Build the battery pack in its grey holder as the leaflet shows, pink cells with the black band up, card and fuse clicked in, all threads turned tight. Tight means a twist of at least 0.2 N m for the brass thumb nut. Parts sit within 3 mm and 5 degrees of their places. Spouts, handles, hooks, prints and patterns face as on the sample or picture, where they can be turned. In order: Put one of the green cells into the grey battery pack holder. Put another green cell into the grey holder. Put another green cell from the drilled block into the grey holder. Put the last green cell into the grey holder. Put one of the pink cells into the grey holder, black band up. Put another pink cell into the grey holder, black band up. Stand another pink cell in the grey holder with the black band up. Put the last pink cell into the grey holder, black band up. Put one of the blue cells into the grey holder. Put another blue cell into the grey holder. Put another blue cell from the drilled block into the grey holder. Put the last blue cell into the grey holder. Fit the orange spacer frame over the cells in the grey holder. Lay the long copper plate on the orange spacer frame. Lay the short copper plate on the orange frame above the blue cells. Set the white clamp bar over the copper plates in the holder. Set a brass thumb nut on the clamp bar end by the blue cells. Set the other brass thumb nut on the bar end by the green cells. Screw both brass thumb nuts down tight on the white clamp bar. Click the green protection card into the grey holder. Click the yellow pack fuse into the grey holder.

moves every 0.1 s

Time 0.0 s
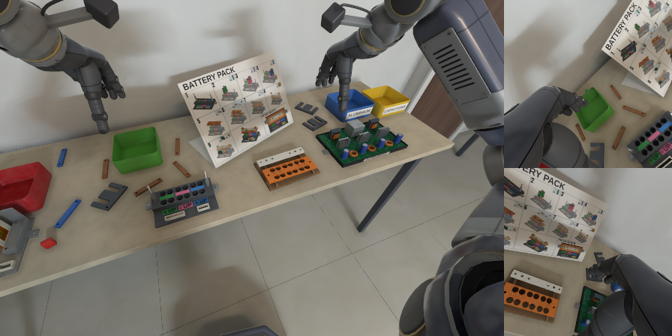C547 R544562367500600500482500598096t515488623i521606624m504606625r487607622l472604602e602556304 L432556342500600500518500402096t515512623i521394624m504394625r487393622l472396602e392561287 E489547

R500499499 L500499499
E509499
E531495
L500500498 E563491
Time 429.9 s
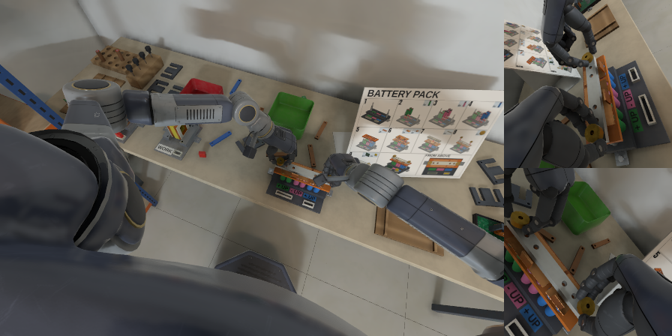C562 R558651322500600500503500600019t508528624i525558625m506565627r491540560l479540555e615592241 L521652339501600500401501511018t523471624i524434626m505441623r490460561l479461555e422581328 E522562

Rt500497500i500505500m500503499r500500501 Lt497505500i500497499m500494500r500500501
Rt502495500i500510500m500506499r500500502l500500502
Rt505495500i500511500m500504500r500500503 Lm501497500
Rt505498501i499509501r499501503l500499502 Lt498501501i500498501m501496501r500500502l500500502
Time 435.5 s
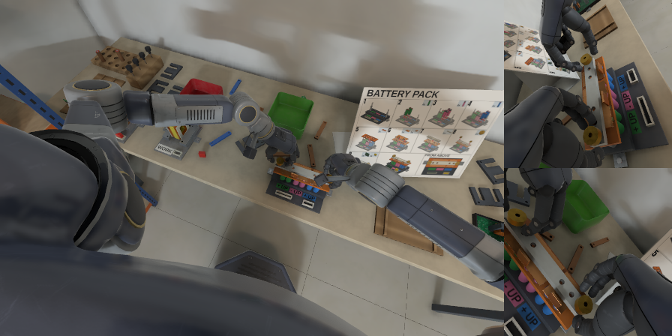C562 R559651322500600500503500600032t515523624i524570625m506571626r490540566l478539559e614593240 L521652339501600500401501512033t516477624i523429625m506430626r490460566l479461560e422581328 E522562

hold
R500500499500488500500t500501500i500499500m500499500e509483503 L499500499500488501500t500498500i500502500m500502499
R499500499500475500500 L499500499500476501500t500492499i500505499m500505498r500500498l500499498
R500499498500470500500 L500500498500471500500t500497500i500502500m500503499r499500500l500499500e492517488
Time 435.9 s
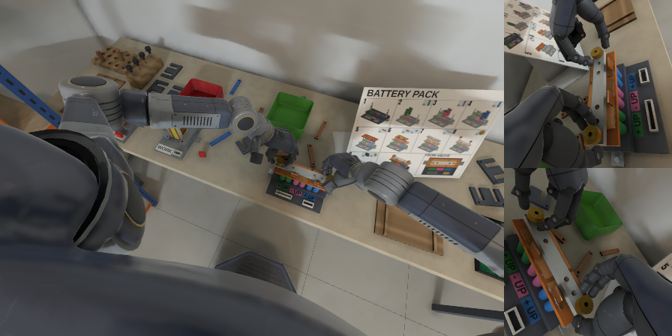C562 R559652322501600499479501598031t515524624i524570625m506570626r490540566l478539559e618586241 L521652339499600500401499489026t516473624i523432625m506433624r490460565l479461559e421579328 E522562

R499500498500469500500 L500500498500469500500t499501500i500499500m500499500
R500499499500470500500t500505500i500495500m500494500 L500499499500469500500t499498501i500503501m500503501r500500501l500500501
R501499500500474500500e502450527 L499499501500473500500
R501499501500478500500t500505500i500494500m500494500e499474516 L500499501501477500500i500505500
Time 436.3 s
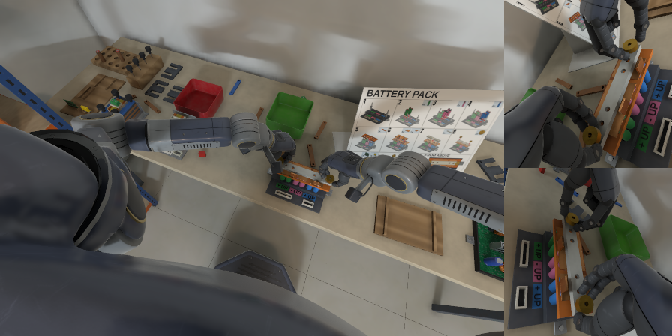C562 R559652322501600500441501580022t515528624i524565626m506565626r490540566l478539559e621565251 L521652339500600499415500448022t515472625i523435626m506435625r490460566l478461560e420594320 E522562

R500499500500485501500t500505500i500494500m500499500 L500499500501484500500i500507500m500505500
R499498499501493501500t500499500i500494500e500501500 L500499499500493500500t501500500i500507500m500505500
Ri500494500 L500500499500498500500i500501499m500505500
Rt500508497i499496498m500495498r500500499 Lt501491498i499505498m500502499
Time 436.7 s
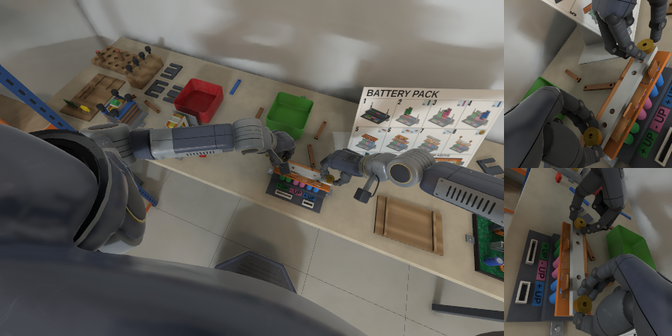C562 R559651323500600501433500574021t515527625i525561626m506565626r490540566l478539559e621563252 L521652339500600500421500439020t514474625i524438626m506439626r490460566l478461560e421599317 E522562

R499500498499505500500t502520494i498492497m500490496r500500497l501500498 L499500499500506500500t502478494i498509497m500506497r500500498l501500498
R499500498499513500500t501519495e500507497 L499500498500514500500t504470489i498514495m499510494r500500497
R498500498500520500500t502515496m500493497r500500497l501500497e501527485 L499500498500521500500t503477492i498512496m500508496l501500497
R499500498500525500500t503518495i498491497m499491497r500500497 L500500498500525500500r500500497
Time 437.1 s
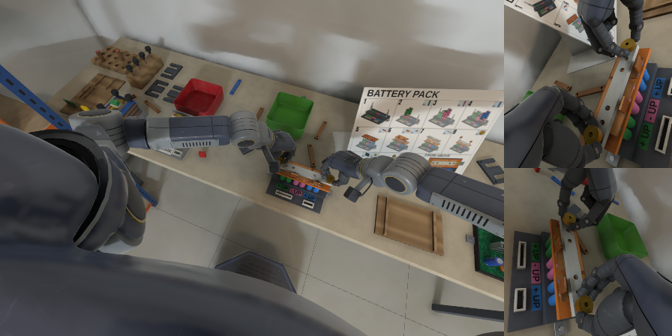C562 R559652322500600500451501587017t512530624i524560625m507563625r491540563l479539557e622567249 L521652339500600500409500459016t517470624i524437626m506440624r490460563l479461557e420592320 E522562

R500500499500528500500t506522492i498490496m499489495l501500498 L500500498500528500500t501475491i498516494m500509496r500500497l501500498
R500499499501530500500t508525492i498489496m499487495r500500497l500500498 L500500497500530500500t499472489i498518493m499510495l500500498
R501499500501529499500t511527490i498488495m500486494r500500497l500500498 L500500497500528500500t497471489i498520493r500500497l500500498
R501499500501525499500t513528489i497488495m499484493l500500498 L500499498500524500500l500500498
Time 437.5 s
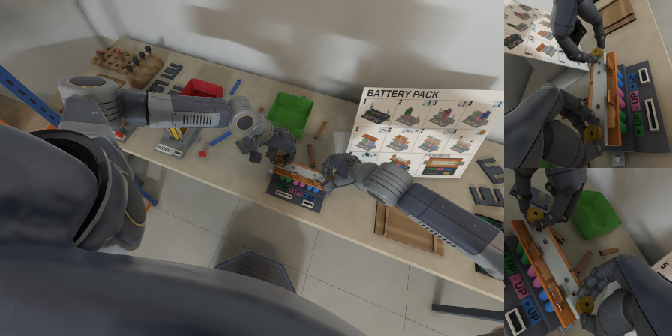C562 R559652322500600500491500600015t507531623i525559625m507563625r491540560l479539554e617588240 L521652339500600500400500499013t522468624i525437626m505442624r490460560l479460555e421579328 E522562

R501499500500518500500t515528489r499501497l500501498e489520501 L501499497500518500500t494473489r500499497l500499498
R500499499500509500500t516528489l500501498 L501499497500510500500t491474489l500499498
hold
Rt518528489i497487495r500501499l500501498 Lt489473489m501506497r499499498l500499498
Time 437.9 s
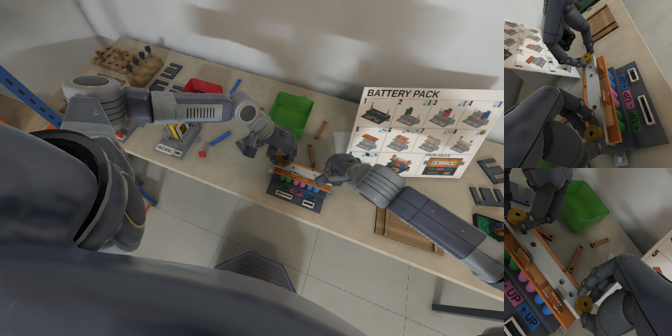C562 R559651322500600500503500600014t507532623i524559625m505562625r490540557l478541552e614593240 L521652339500600500401500511013t523468624i525437626m504443623r490459558l479460553e423579328 E522562

R499499499500501500500 Lt488473488
Rt519528489m501487494r500501499
Lt486473488r500498499
Ri496485494m501489495r500502499
Rt518529488
Lt485473488
R497499498t519529487
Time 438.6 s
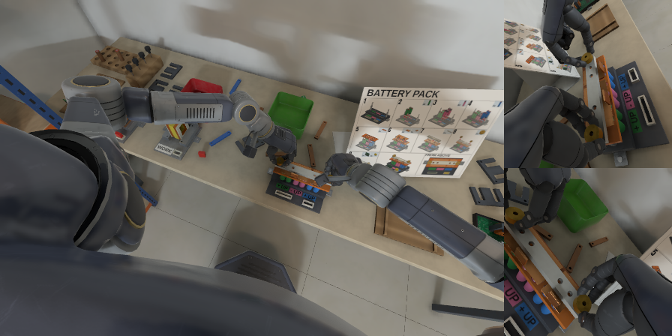C562 R559651322501600500503500600014t510532623i525561625m506560624r490543556l478541551e614593240 L521652339500600500401500511014t521469624i525437626m505443624r490457556l478459551e422579329 E522562

Rt511517495i497491497m499493497 Lt494485495i498511497m501503499
R497498499t501501500i500499500m500499500 Lt500498500i500501500m500501500
Rt500498500i500501500m500501500 Lt501501500i500499500m500499500
Rt500497500i500502500m501503500 L500499496t500502500i500497500m500497500
Rt501497500i500504500m500504500 Lt499503500i500496500m500495500
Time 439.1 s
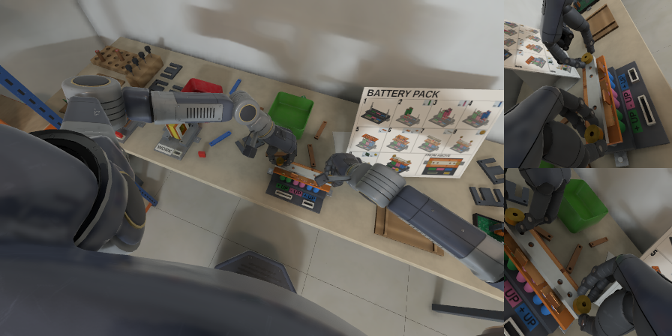C562 R559651322500600500503500600020t508528624i525563625m506563625r490543556l478541551e614593240 L521652339500600500401500511018t523471625i526435626m504442624r490457556l478459551e422579328 E522562

Rt503494500i500507500m500507500r500499502l500499501 Lt497506499i499493499m500491500r500501502l500501501
Rt506494501i499507500m500508500r500497503l500499503 Lt495507500m501488501r500502504l500501503
Rm500505500r500498506 Lt494504500i499497499m502489501r500503505
R500500499t504499500r500500505l501499506 Li499499500m502495501r500501506l501501505
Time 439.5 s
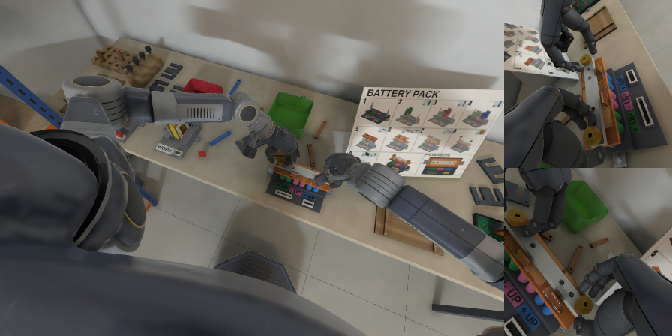C562 R559651323500600500503500600033t513522624i524570625m506570625r490541559l478540553e614593240 L521652338500600500401500512033t519477624i525429625m505430625r490459559l478460553e423579329 E522562

Rt502501500r500500503 Lt497500500
Rr500500502l500500503 Lr500500504l500500503
Rr500500502l500500502 Li500501500m500501500l500500502
R500495498r500500502 L499494499r500500502l500500502
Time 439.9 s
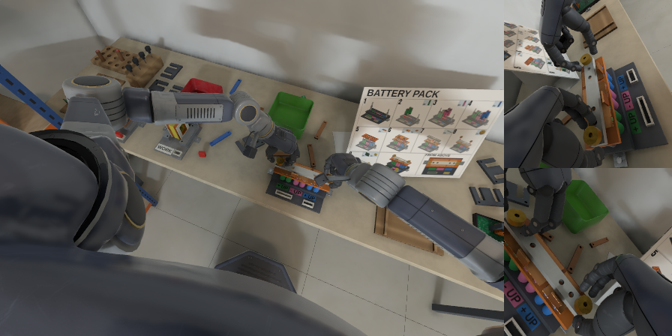C562 R559651322500600500503500600032t515523624i524570625m506570625r490541563l478540558e614593240 L521652338500600500401500512033t516477624i524429625m506429625r490460565l478460558e423579329 E522562

R501485498500499500500r500500502 L499484500500499500500r500500502
R507475494500497500500r500500502l500500501 L496475507500496500500
R516468487500493500500e519469485 L491471518500491500500l501500501
R525468481500489500500r500499501e522458474 L485471527500487500500
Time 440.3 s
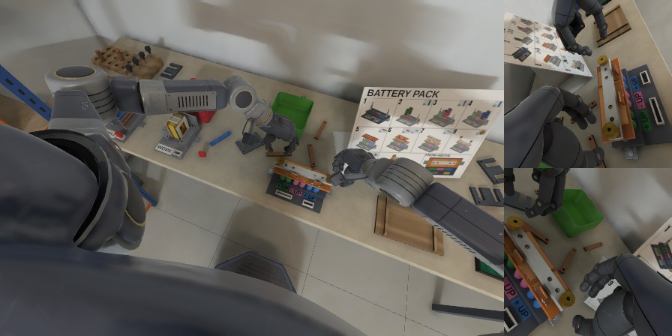C562 R564639319500600500496500600032t515523624i524570625m506570625r490541565l478540559e619586237 L519641344500600500400500502033t516477624i524430625m506429625r490459566l479461559e420574329 E522562

R530472477500487500500e520454464 L482474534500483500500
R528478478500488501500 L481477537500482500500
R521485483500491501500 L481480536500482500500
R512491490500495500500 L483483531500485500500e494486499
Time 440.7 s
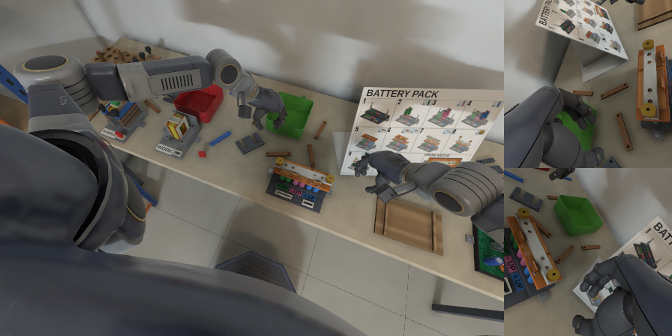C562 R574632311500600501481499598032t515523624i524570625m506570625r490540566l478540559e625569222 L511632359500600500402500478033t516477624i524430625m506429625r490459566l479461559e414568328 E522562

L488488522501490501500
L493493513501494500500
L497497505500497500500
R500500499
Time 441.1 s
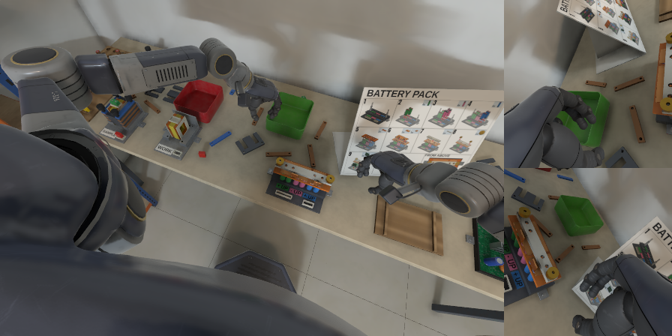C562 R575631310500600500479500598032t515523624i524570625m506570625r490540566l478540559e625567221 L508629365500600500405500468033t516477624i524430625m506429625r490459566l479461559e413565327 E522562

L500499498
hold
R499499499500499500500
hold
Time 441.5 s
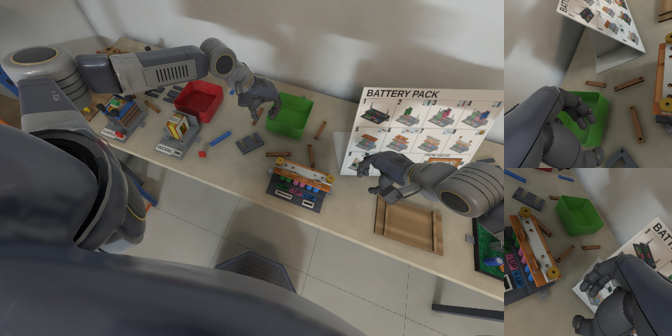C562 R575631310500600500478500598032t515523624i524570625m506570625r490540566l478540559e625567221 L508629365500600500405500468033t516477624i524430625m506429625r490459566l479461559e413565327 E522562

R500500499500500500500 Le500517497
R500500499 Le500535492
Le504542490
Le507541489
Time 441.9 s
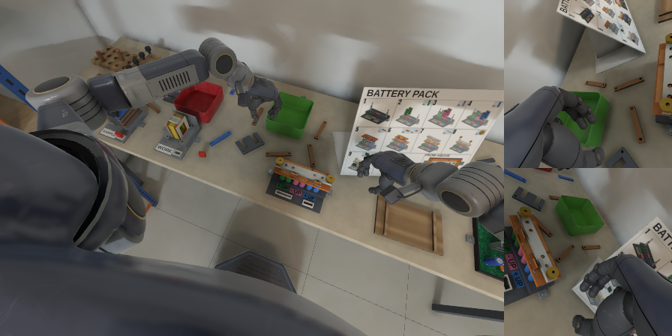C562 R575631310500600500479500598032t515523624i524570625m506570625r490540566l478540559e625567221 L508629365500600500405500468033t516477624i524430625m506430625r490459566l479461559e413577324 E522562

Le511540489
Le514539488
Le517536488
L500499499e520534488
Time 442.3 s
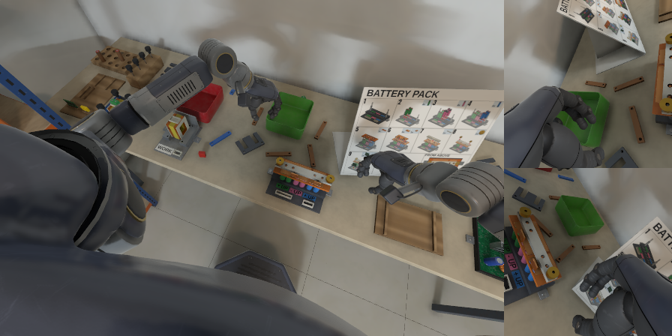C562 R575631310500600500479500598032t515523624i524570625m506570625r490540566l478540559e625567221 L508629365500600500405500468033t516477624i524430625m506430625r490459566l479461559e419594319 E522562

Le522532488
Le524529488
Le525526488
Le526523488
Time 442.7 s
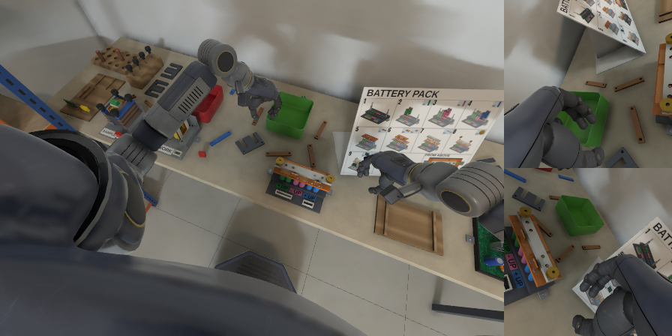C562 R575631310500600500479500598032t515523624i524570625m506570625r490540566l478540559e625567221 L508629365500600500405500468033t516477624i524430625m506430625r490459566l479461559e429607313 E522562

Le525519489
hold
Le506504498
hold
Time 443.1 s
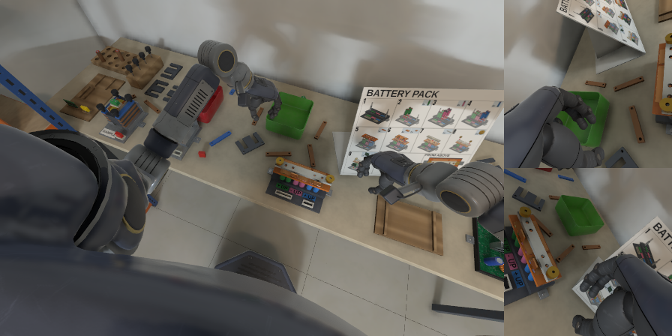C562 R575631310500600500479500598032t515523624i524570625m506570625r490540566l478540559e625567221 L508629365500600500405500468033t516477624i524430625m506430625r490459566l479461559e435612310 E522562

hold
hold
B500503498
B500510492
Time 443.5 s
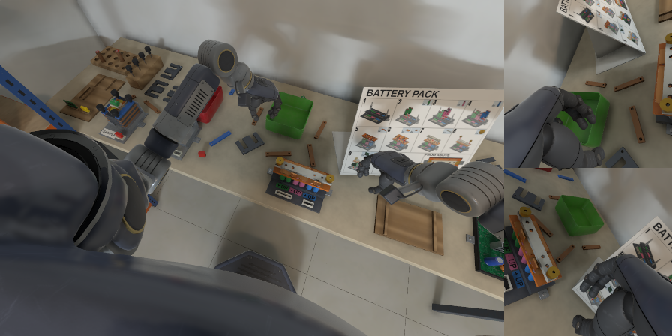C562 R575631311500600500479500598032t515523624i524570625m506570625r490540566l478540559e625567221 L508629365500600500405500468033t516477624i524430625m506430625r490459566l479461559e435612310 E522562

B501519484
L496500500 B501529477
B501538471
B502546464
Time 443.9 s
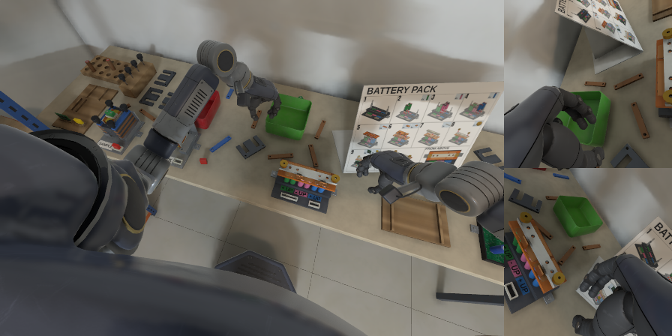C562 R574631311500600500479500598032t515523624i524570625m506570625r490540566l478540559e627567223 L507629366500600500405500468033t516477624i524430625m506430625r490459566l479461559e436612308 E522562

B503552459
B503558455
B503561451
B504564449
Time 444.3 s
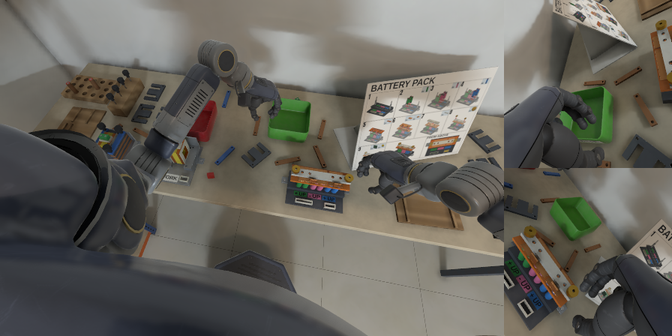C562 R575631311500600500479500598032t515523624i524570625m506570625r490540566l478540559e628567223 L508629366500600500405500468033t516477624i524430625m506430625r490459566l479461559e437612308 E522562

B504565448
L499500500 B504565448
B504563450
B504560453
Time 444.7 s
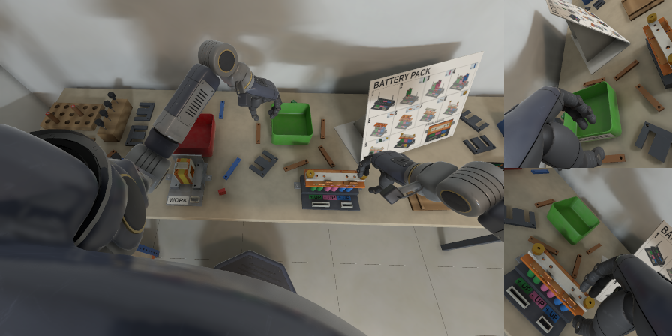C562 R575631311500600500479500598032t515523624i524570625m506570625r490540566l478540559e629567222 L508629366500600500405500468033t516477624i524430625m506430625r490459566l479461559e438612308 E522562

B503555456
B503549460
B502542466
B501535473
